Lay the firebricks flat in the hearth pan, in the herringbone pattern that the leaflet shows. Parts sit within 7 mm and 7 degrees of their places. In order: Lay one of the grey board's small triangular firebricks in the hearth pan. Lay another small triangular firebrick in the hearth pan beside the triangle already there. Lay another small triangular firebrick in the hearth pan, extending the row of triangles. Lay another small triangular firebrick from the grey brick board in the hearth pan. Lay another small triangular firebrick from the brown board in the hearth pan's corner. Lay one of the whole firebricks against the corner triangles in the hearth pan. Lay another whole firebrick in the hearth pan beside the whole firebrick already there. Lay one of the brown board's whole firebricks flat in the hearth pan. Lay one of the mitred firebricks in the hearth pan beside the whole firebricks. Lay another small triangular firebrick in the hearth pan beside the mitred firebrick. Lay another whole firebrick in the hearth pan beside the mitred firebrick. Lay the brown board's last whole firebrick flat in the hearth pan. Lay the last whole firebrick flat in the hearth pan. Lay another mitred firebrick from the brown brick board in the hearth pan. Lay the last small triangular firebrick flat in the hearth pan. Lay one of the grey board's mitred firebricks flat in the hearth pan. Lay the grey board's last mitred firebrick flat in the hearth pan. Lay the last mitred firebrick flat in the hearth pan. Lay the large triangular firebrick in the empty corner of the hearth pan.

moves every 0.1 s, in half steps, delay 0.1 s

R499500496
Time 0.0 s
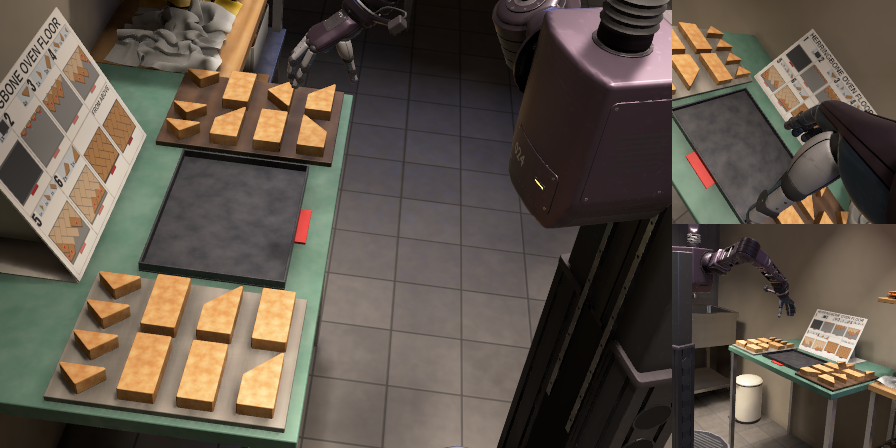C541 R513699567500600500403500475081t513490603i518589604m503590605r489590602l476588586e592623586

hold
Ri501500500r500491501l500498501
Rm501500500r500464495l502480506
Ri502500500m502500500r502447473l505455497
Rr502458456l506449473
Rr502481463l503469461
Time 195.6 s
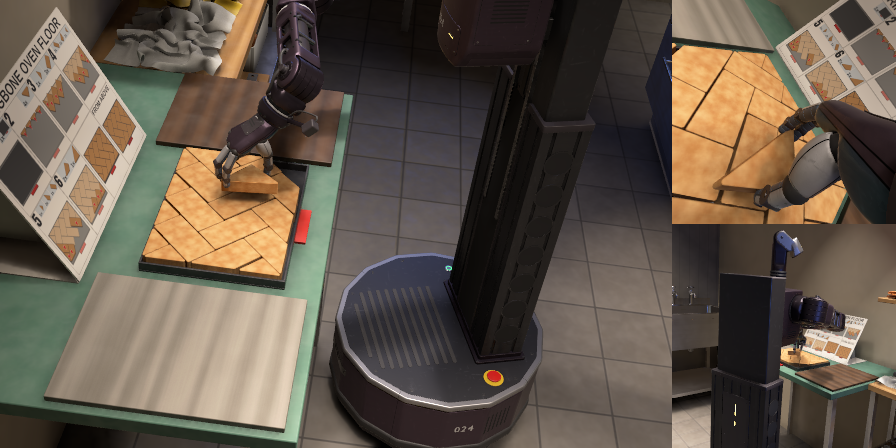C541 R482751564501600501406501465064t512503605i522579605m504581605r492535547l482535543e505696640

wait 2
R502498500
hold
B498503495
B494510485
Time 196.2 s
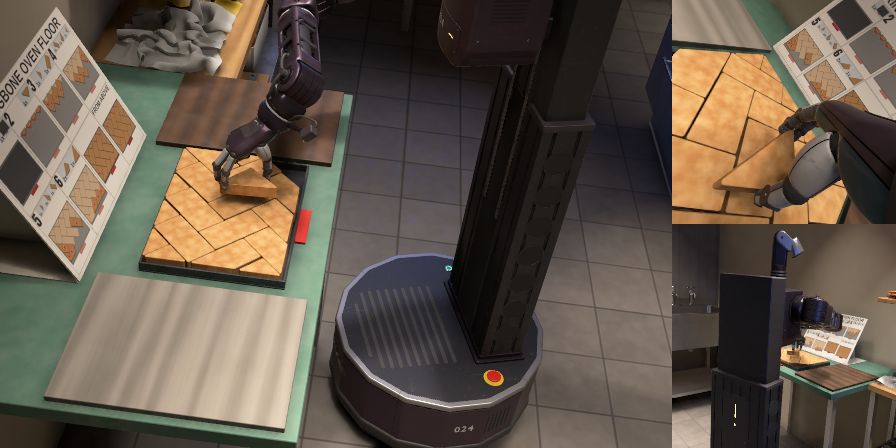C541 R482751564500600501406500467064t512503605i522579605m504581605r492535547l482535543e505696639

B489518473
B485525461
B481532451
B478539442
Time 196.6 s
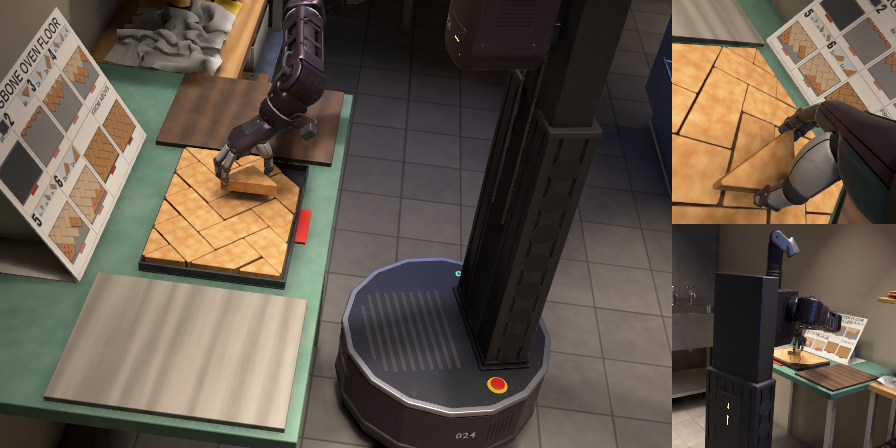C541 R482751567500600501403500475064t512503605i522579605m504581605r492535547l482535543e514696640

B476544434
B474548427
B472552422
B470555418
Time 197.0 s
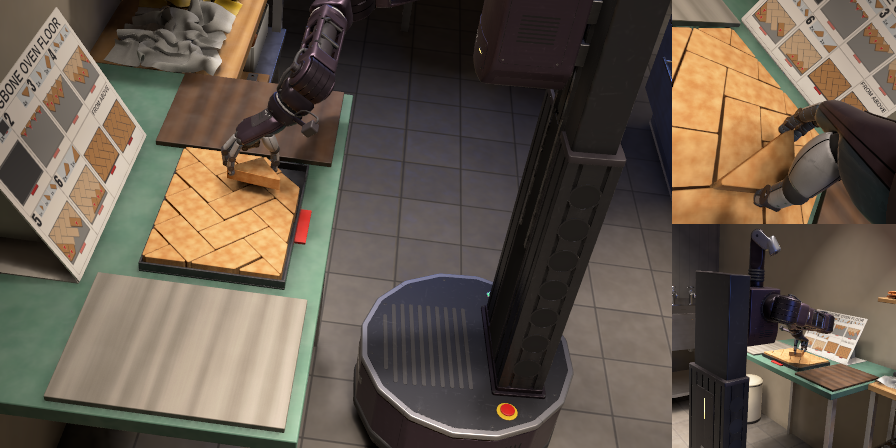C541 R485751574500600500400500494064t512503605i522579605m504581605r492535547l482535543e531696640

B470556417
R500500498 B470557415
Rt501514500i498494501m501492500r499501499 B471556417
B471553420
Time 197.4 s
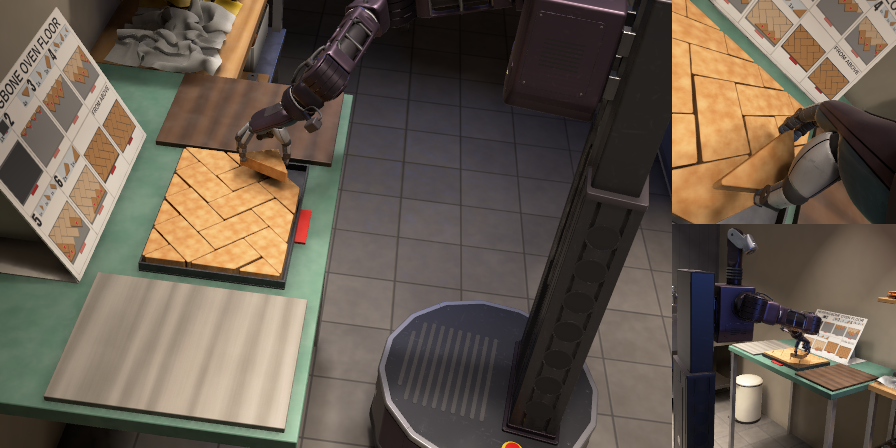C541 R491751582500600500402500517064t512503605i522579605m504581605r492535547l482535543e550696635

B472550424
B474547430
B477542438
B480536446
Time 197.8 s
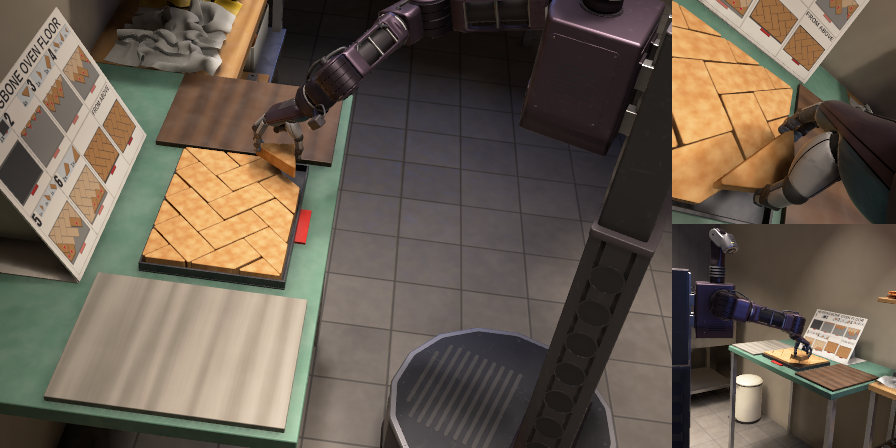C541 R497751588500600500407500538064t513503605i522579606m503580605r491536547l482535543e566697628

B484529456
B487522466
B491514478
B496506489
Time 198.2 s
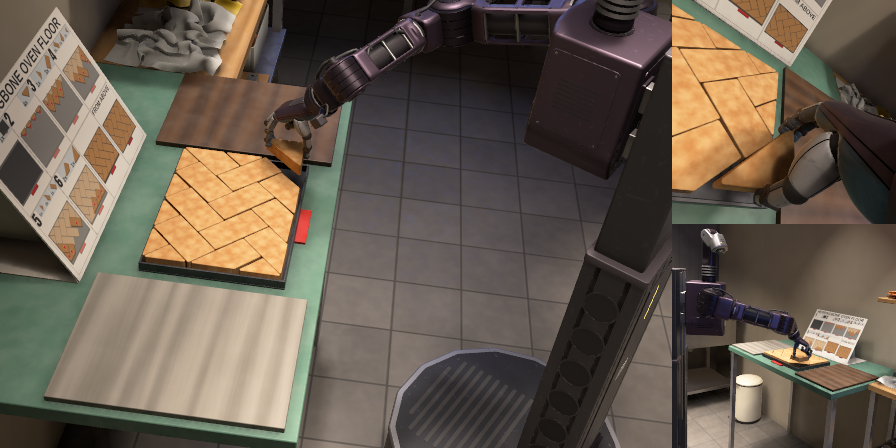C541 R500751590501600501412500548064t513503605i522579606m503580605r491536547l482535543e573697623

hold
hold
hold
hold
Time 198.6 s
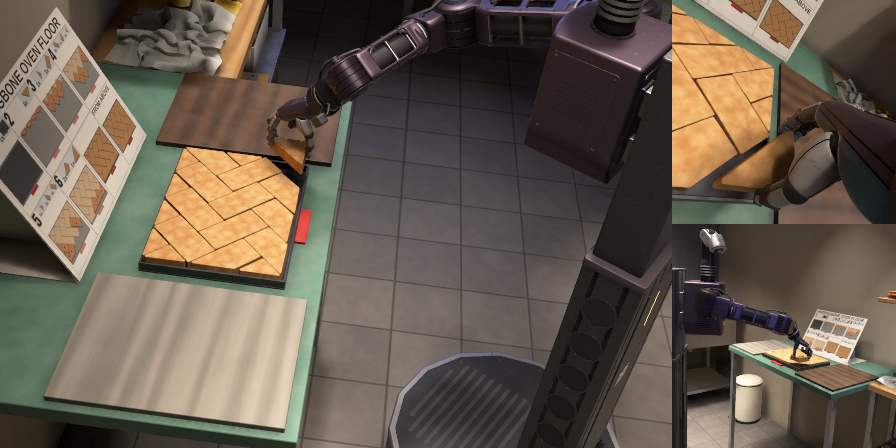C541 R501751591501600500413500549064t513503605i522579606m503580605r491536547l482535543e573696623

hold
hold
hold
R503512493500500502500
R504526489500498502500
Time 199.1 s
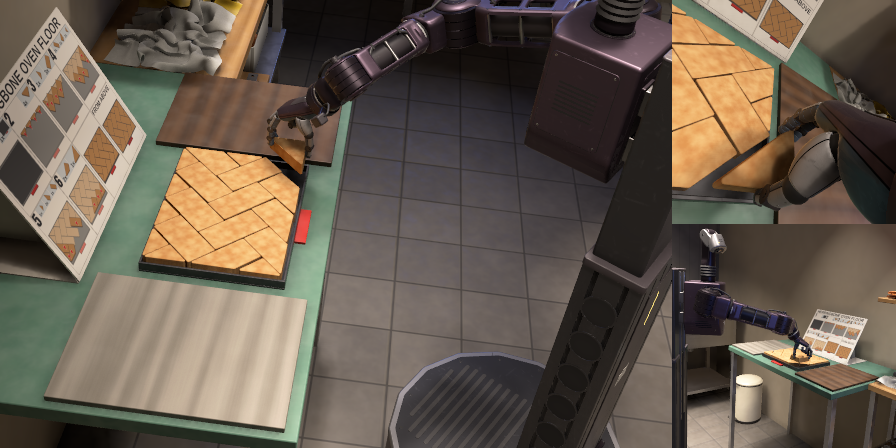C541 R501751591501600500413500549064t513503605i522579606m503580605r491536547l482535543e573697623

R504532489500498502500
R501526494
R501518496
R500510498
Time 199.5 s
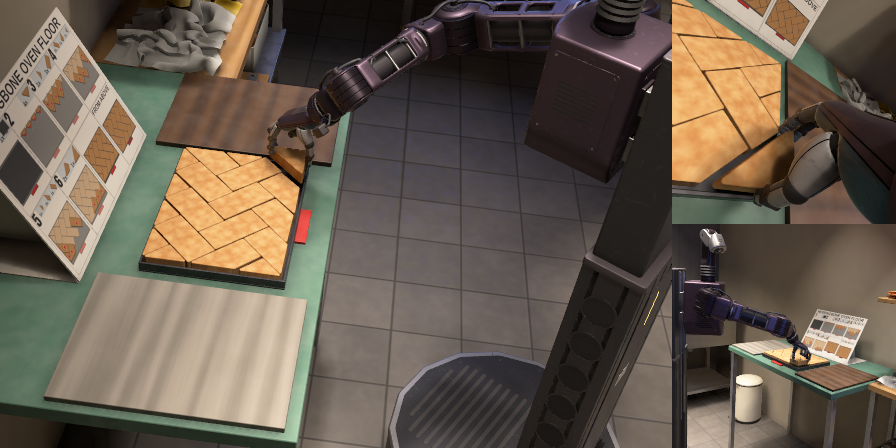C541 R501757590500600500413499549064t513503605i522579606m503580605r491536547l482535543e574700621

R498502498
R497502496
R499504496
R502506498
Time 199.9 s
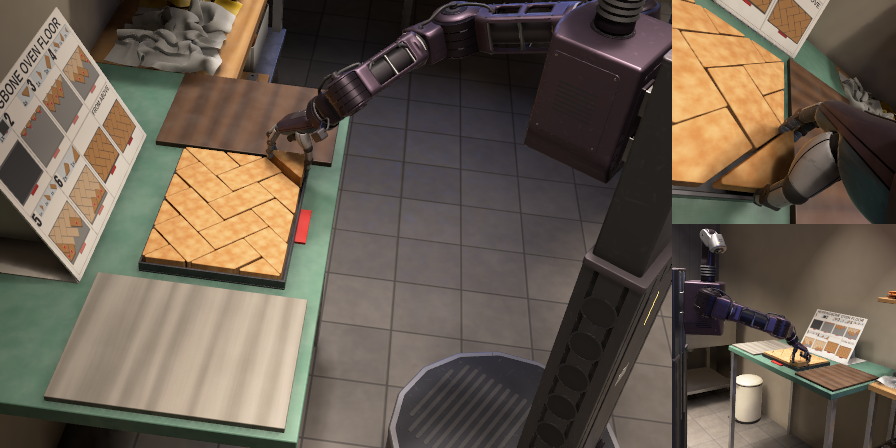C541 R500758589499600500413499549064t513503605i522579606m503580605r491536547l482535543e573701620

R502506500503500506500
R502508500505500509500
R504508497508500515500e512530500
R503506495509500517500e516538500
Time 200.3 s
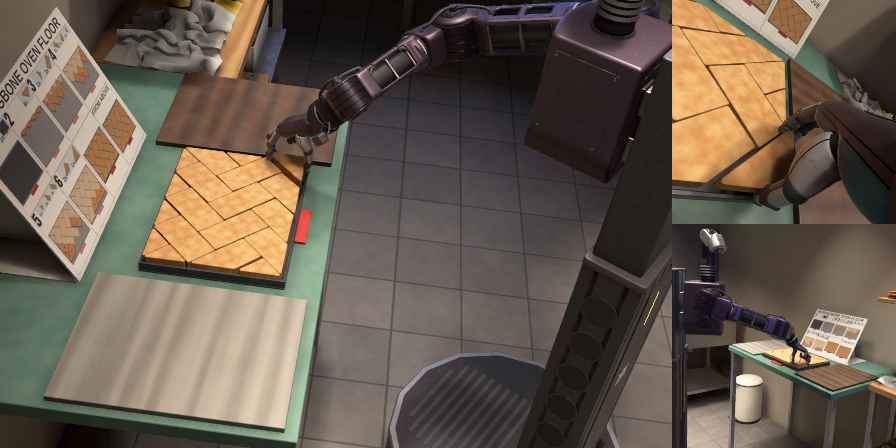C541 R500760589496600503413495548064t513503605i522579606m503580605r491536547l482535543e574703621

R503504495506500513500
hold
hold
hold
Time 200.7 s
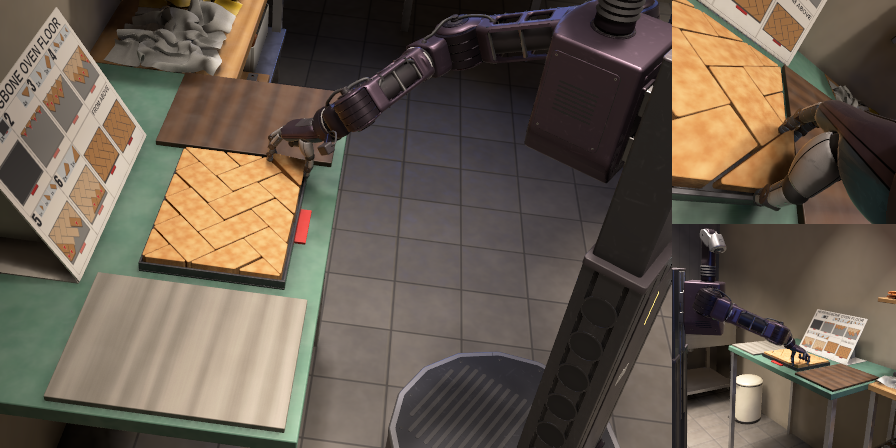C541 R501761589489599506413487548064t513503605i522579606m503580605r491536547l482535543e576707621

Rt500512500i498495501m502493500r500500501
Rt500503501i498499500m502498500r500499503l500500502
Rt500494500i498504500m502503500r501498507l501498504
Rt500491500i498506500m502504500r500499504l500499503
Rt500491499i498506499m502504500r500500502
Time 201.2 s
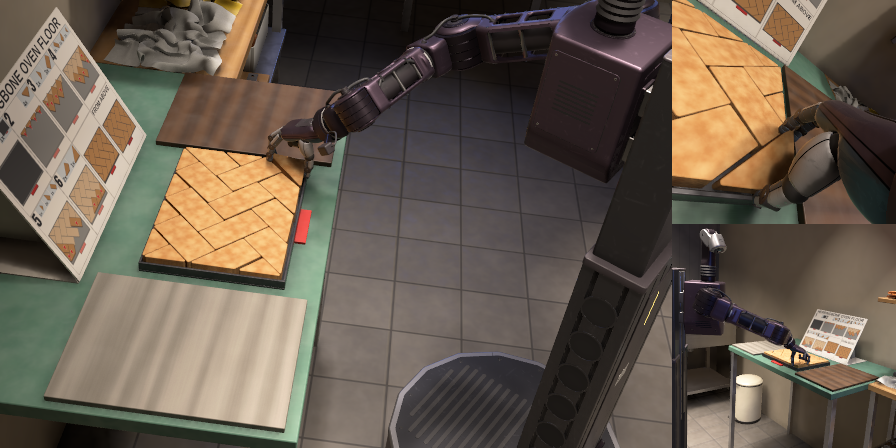C541 R501761589489599506413487548069t513500605i521581606m504581606r492534552l482534546e576707621

Rt500496499m502504499r500500502l500500501
R500492498l500500502
R500476498i500503498
R502450498499500496500i500505498r500500502
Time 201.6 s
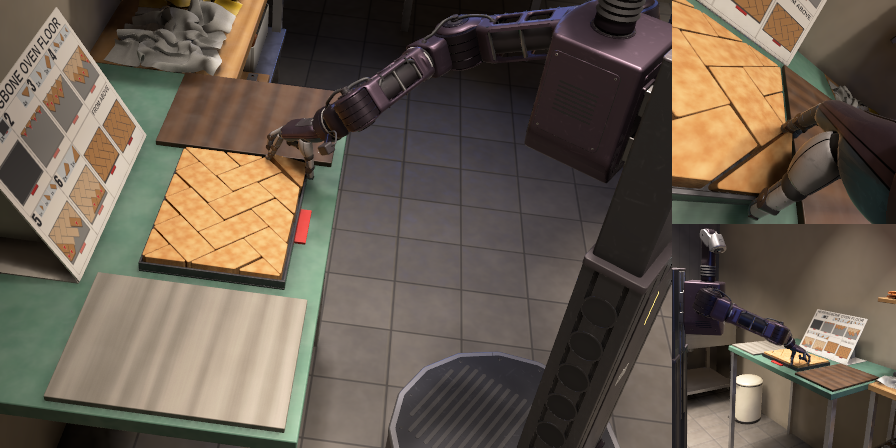C541 R500760589489599506413487548078t513494604i519583606m506586605r492534554l481533548e576706621

R502424498497498490500i500503499m500499500l501500501
R504404487494486487500t500496499i500506498m500504501l501499502e483420523
R510394472494470485500l501500501e484400527
R519392453494454487500l500500501e488388526
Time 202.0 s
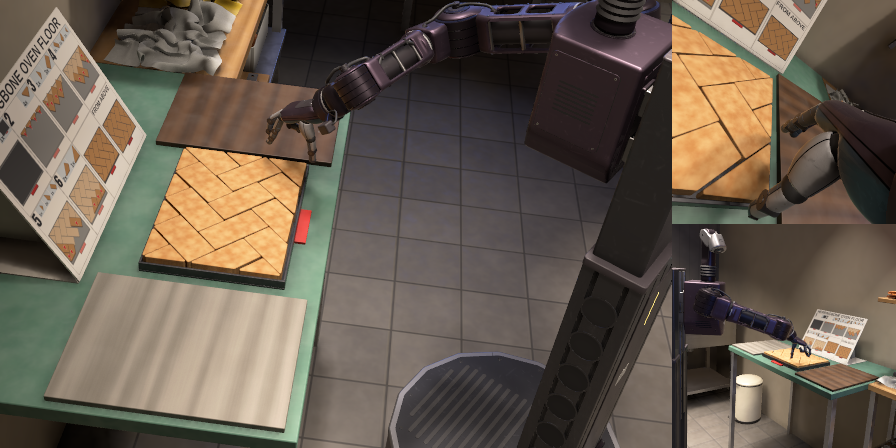C541 R501746588494600503410493544081t513492604i519585606m506588605r492534556l482533550e573694625

R529392435496440488500e495398521
R535400422499440494500t500499500i501503499
R536416418500452498500
R536442418500470498500
